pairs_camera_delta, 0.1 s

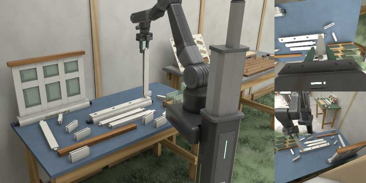R 47 -281 1866, -2 92 39, 79 -23 57, 39. Base. Camera 821, 0 -93 -37

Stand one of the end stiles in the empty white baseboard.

position x=+0 y=+7 z=+3 rotation rx=-0.1 ry=+0.0 rz=+0.0 grip=-9
